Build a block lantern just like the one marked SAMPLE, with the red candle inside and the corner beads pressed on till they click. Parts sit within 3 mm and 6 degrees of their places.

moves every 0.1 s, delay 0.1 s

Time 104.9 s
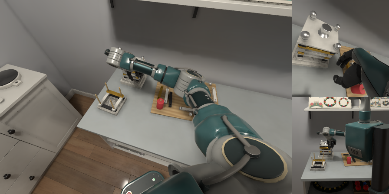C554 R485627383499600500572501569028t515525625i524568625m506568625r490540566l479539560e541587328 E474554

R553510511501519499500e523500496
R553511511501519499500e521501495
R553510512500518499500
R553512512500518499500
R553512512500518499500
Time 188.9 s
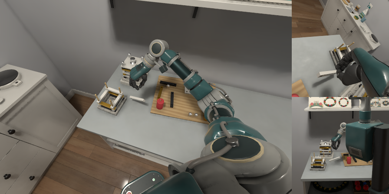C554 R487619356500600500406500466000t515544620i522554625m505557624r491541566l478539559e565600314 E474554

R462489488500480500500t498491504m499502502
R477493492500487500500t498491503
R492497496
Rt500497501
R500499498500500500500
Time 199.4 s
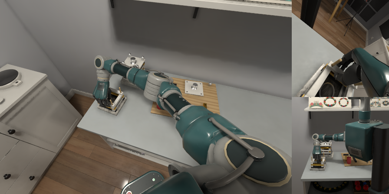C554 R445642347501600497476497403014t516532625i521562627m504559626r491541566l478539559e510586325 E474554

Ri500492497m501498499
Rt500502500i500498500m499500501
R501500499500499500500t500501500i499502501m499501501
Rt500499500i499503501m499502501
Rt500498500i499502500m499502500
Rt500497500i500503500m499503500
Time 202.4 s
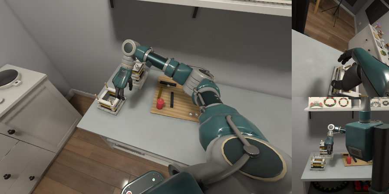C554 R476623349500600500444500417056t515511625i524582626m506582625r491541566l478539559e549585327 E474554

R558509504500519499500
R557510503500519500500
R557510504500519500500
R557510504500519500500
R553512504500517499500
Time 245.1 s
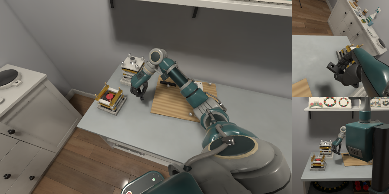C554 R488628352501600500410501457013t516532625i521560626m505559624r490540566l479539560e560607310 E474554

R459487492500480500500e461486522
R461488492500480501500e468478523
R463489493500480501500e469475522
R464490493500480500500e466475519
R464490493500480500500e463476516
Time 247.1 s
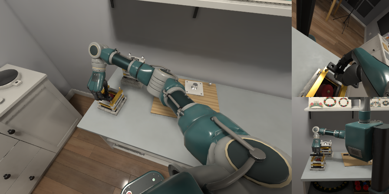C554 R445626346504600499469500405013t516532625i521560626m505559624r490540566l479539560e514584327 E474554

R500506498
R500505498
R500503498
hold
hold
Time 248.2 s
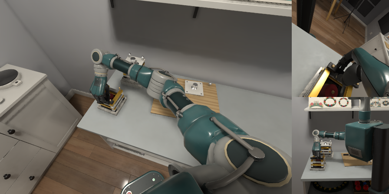C554 R445633346504600499469500405013t516532625i521560626m505559624r490540566l479539560e513585326 E474554

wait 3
Rt499501500i500499500m499500501
Rt500499500i500499500m500499500
Ri500501500m500501500
Rt500499499i500501499m500501499
Rt500499500i500503500m500503500
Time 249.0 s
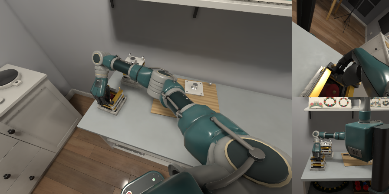C554 R445635346504600499469500405016t515529625i521561626m505560624r490540566l479539560e513585326 E474554

R500498498t500498500i499503500m500503500
R501485499501501500500t500495500i500507500m501507501
R503472501501504500500i501505500m501505501
R509469505500510500500t500497500i502504500m501504501
R516476509500516500500i502501500
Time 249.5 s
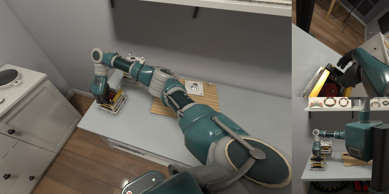C554 R446630346504600500467501406027t515525625i521568626m505566625r490540566l479539560e516584327 E474554

R520486511500519500500
R520493512501520500500t500501500
R519499511501520500500
R519501511501520501500
R520503511500519501500
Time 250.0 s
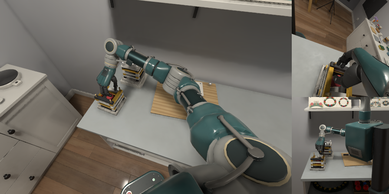C554 R455623352504600499439502421028t515525625i523569626m506568625r490540566l479539560e531584329 E474554

R520504512500519500500
R520504512501519500500m500501500
R520504511501520500500e530501495
R520504511501520501500
R520503511501520501500
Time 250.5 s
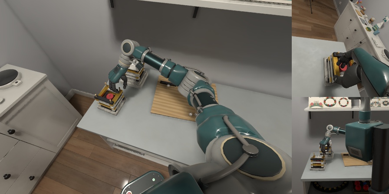C554 R465625359503600499416502447028t515525625i523569626m506568625r490540566l479539560e546587327 E474554

R519504511501519500500
R519504511501519500500
R519504511501519500500
R520504512501520500500
R520504511501520501500
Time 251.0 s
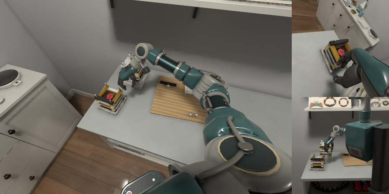C554 R475627365502600499402501479028t515525625i523569626m506569625r490540566l479539560e560588323 E474554

R520505511501519501500
R520504511501519500500
R520505511501519500500
R520505511501520500500
R520505512500520500500
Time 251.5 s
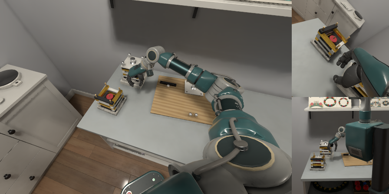C554 R486630372501600500401501514028t515525625i523569626m506569625r490540566l479539560e571588318 E474554

R520504512500519500500e516494494
R519505511501519500500
R519505511501520500500
R519505510501520500500
R520505511501519500500
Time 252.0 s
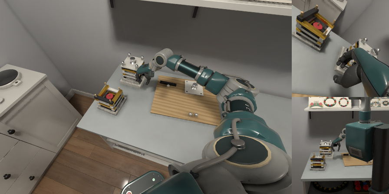C554 R496632378500600500412500548028t515525625i523569626m506569625r490540566l479539560e579585314 E474554

R520505511501519500500
R520506511500519499500
R519505511500520499500
R519506511500520500500
R519506511501519500500
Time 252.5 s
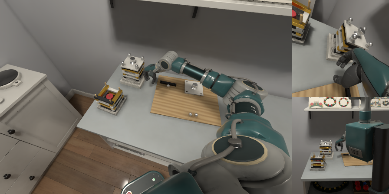C554 R506636385500600500434500575028t515525625i523569626m506569625r490540566l479539560e583584312 E474554

R520506511501519500500
R520506511501520499500
R520506512500520499500
R519506511500519499500
R519506511500519500500
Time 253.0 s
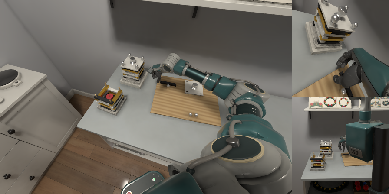C554 R517639392500600500464500593028t515525625i523569626m506569625r490540566l479539560e584586310 E474554

R519506511501520500500
R519506511501520499500
R519506511501519499500
R519507511500519499500
R518510510500518500500e491504504
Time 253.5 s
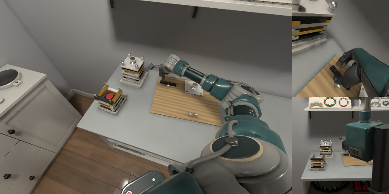C554 R527642398500600500498500600028t515525625i523569626m506569625r490540566l479539560e582589310 E474554

R514515508501514500500
R509519505501509499500
R503515500500504499500
R501505499
hold
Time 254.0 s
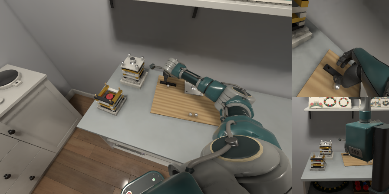C554 R533651402500600500520500598028t515525625i523569626m506569625r490540566l479539560e578592311 E474554

hold
hold
R499508500500502500500
R499516500500503500500
R498519500
R500514499501501500500
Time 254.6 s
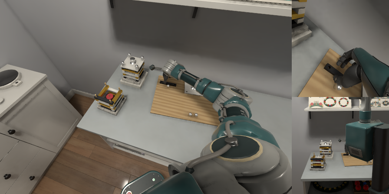C554 R533654403500600500522500598028t515525625i523569626m506569625r490540566l479539560e576594311 E474554

R499508498
hold
R499499499500500500500
hold
Rt500508500i498494500m498492500
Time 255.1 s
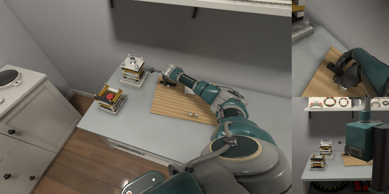C554 R533658403500600500523500597028t515525625i523569626m506569625r490540566l479539560e575596311 E474554

Rt501509500i498492500m498491500
Ri498491500m499491500
hold
Rt500505499i499492498m500494499
Rt500508497i499491497m500492498
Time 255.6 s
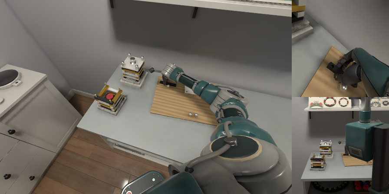C554 R533658403500600500523500597015t516531625i521562627m504560626r490540566l479539560e575595311 E474554

Rt500511496m500491497
Rt501514495i500493498m500492497
Rt501518494m500494496
Rt501521493m500495496
hold
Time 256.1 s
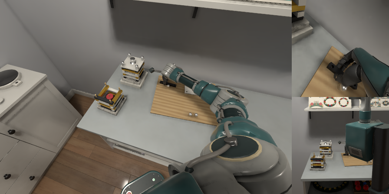C554 R533658403500600500523500597013t516531625i521560626m504557626r490540566l479539560e575595311 E474554

hold
R500484499
R500468499
R500453500
R498448499
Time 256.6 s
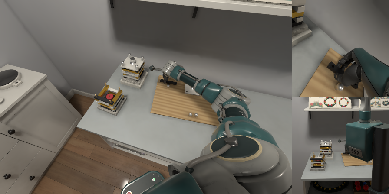C554 R533652403500600500523499597013t516533624i521561626m503559625r490540566l479539560e577593311 E474554

R491444498500501500500e505481508
R483447494
R470455490
R460464487
R452474484500501500500
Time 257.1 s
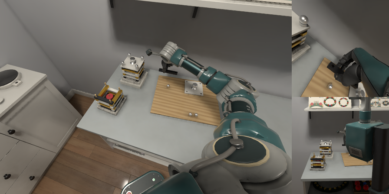C554 R527626401500600501524499597013t516533624i521561626m503559625r490540566l479539560e578586315 E474554

R448482482
R446486481500501500500
R446488481e464504514
R446489481500501500500e462501514
R447489482
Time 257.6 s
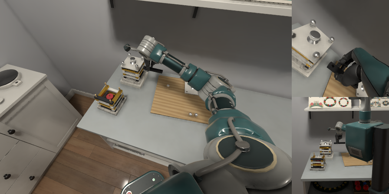C554 R501617392500600500525500597013t516533624i521561626m503559625r490540566l479539560e562588322 E474554

R446490481499501500500
R446491481
R446492481500501500500
R447492481
R446492481500501500500e452494503
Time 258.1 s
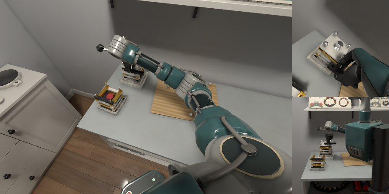C554 R474613383500600500527500596013t516533624i521561626m503559625r490540566l479539560e540589327 E474554

R446494481e452493500
R449500482500501500500e454496496
R454508483e459499493
R469518488e474503493
R486523493
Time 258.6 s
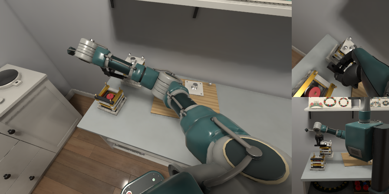C554 R448612375500600499528501596013t516533624i521561626m503559625r490540566l479539560e517588326 E474554

R498518497
hold
R499500499
hold
R499501498
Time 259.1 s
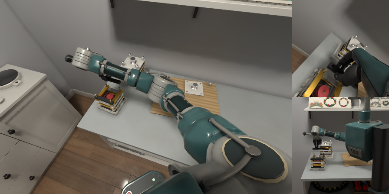C554 R444619374500600499529501596013t516533624i521561626m503559625r490540566l479539560e514590324 E474554

R500508497501501501500
R500515496502501501500
R499518496502501501500
R499516497
R499513498
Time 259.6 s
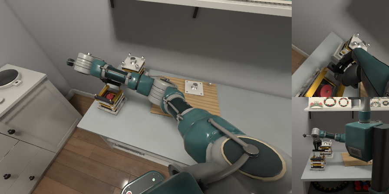C554 R444624373499600501530500595013t516533624i521561626m503559625r490540566l479539560e515593323 E474554

R500508498
R500506498
R500505498t498502500m501498500
Rt498503500m502497500
R499501498t497505501m502496501
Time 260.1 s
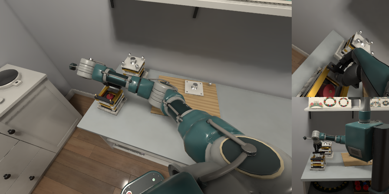C554 R444629373499600501530499595013t516532624i521561626m503560625r490540566l479539560e515595322 E474554

Rt498509500m501495500
R499499498t498512498m500494499
Rt499515495m499494496
R498498500496500497500
R498497501493500495500
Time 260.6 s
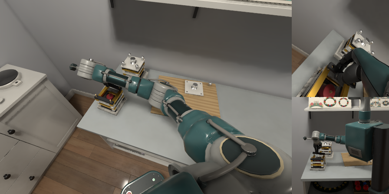C554 R444629373499600501530499595013t515531626i521560626m505559627r490540566l479539560e515595321 E474554

R498497500494500496500t498504498m500499499
R499497499t499507496m500498498
Rt499510495
Rt500513494m500497497
Rt501514496i500498499m501496498
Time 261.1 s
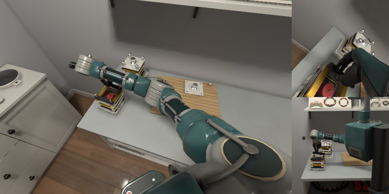C554 R444629373503600494530505595014t514530624i521560626m504559625r490540566l479539560e512593322 E474554

Rt501516496i500496498m501495498
Rt502518497i500493497m501493499
Ri500489496m500492498
Ri500486495m500490498
Ri499486495m500489496
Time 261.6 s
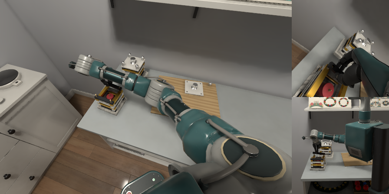C554 R444629373503600494530505595013t514533625i521562626m504560626r490540566l479539560e511593322 E474554

hold
hold
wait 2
R499502499500500498500
R499505499499500496500
R499509499499500496500
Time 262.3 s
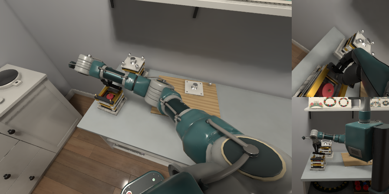C554 R444629374504600494530505595012t514531626i521559625m504558626r490540566l479539560e511592322 E474554

R500511499
R500511498500500499500
R500509498
R500509498
Ri500499500m500502499
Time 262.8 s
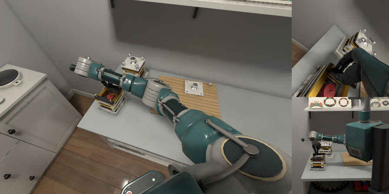C554 R443632374508599493531505595012t514531626i521559625m504557626r490540566l479539560e509593321 E474554

Ri500498501m500503499
Ri499496500m500503499
Rt501512497i499494499m500500499
R501500500t501503500i500496499m500498500
R500497500t500498500i501499498
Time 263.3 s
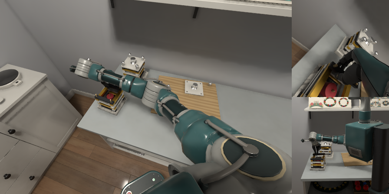C554 R443634374508599492530505595014t514534625i521563627m504562625r490540566l479539560e508593321 E474554

Rt500497500i500500499m500499500
Rt500498499i500501499m500501500
Rt500498500i499502500m500503500
R500496498t501494499i500505500m500506500
R501488498502502502500t501491499i501510500m501511500
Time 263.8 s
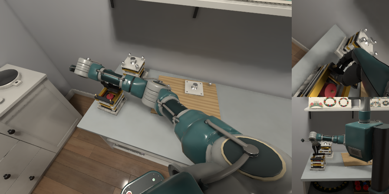C554 R443633374508599492531505595019t514529625i521563626m504562625r490540566l479539560e509593321 E474554

R502480498504505503500i502508500m502508500
R511482498504506503500t501496500i502504500e513498505
R520489498503505503500
R527496498503504503500t500501500
R527500497502503502500
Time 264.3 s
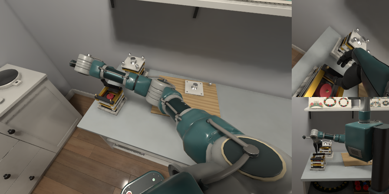C554 R448627373503600497537502593036t515521625i523572626m506572625r490540566l479539560e514593323 E474554

R525500497502502501500
R521500498501502501500
R513500498
hold
hold
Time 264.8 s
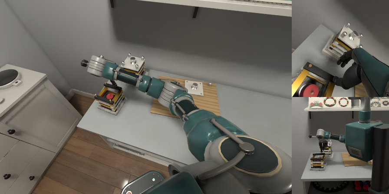C554 R459627373500600500540500591035t515522624i523572626m506572625r490540566l479539560e525597323 E474554

R499499499501500500500
hold
hold
R501503499
R502508499
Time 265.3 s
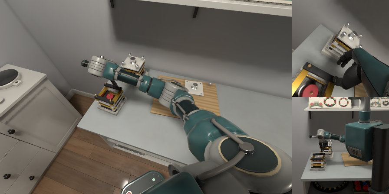C554 R459627373500600501541500591035t515522624i523572626m506572625r490540566l479539560e526597323 E474554

R502510499
R500510499
R499509499
R499507499
R500504498500500500500
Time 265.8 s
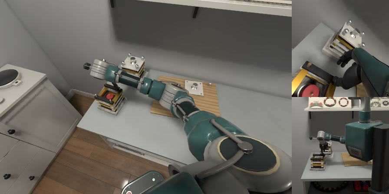C554 R459631373500600500541500591035t515522624i523572626m506572625r490540566l479539560e526598322 E474554

R500501498
hold
hold
R503486500t500494500i501505500m501505500e502492505
R509474501500502500500t500492500m501506500e506488508
R526473503500505500500t500494500
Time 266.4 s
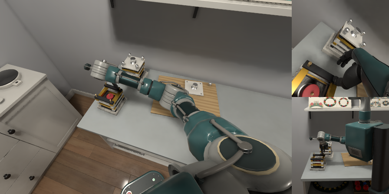C554 R460631373500600500541500591036t515521624i523573626m506573625r490540566l479539560e527598322 E474554

R544484505500508500500t500498500m500502500
R555494507500510500500
R558501508500511500500
R557504507500511499500e540500495
R556504507500511499500e540497494
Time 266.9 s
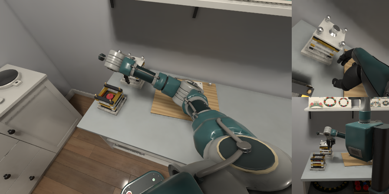C554 R481624376499600500553500585046t515516624i524577626m506577625r490540566l479539560e542597323 E474554

R556505507500512500500e538497492
R557505508500513500500e536497491
R557505507500515499500e533496491
R557506507500516499500
R557506507500517499500
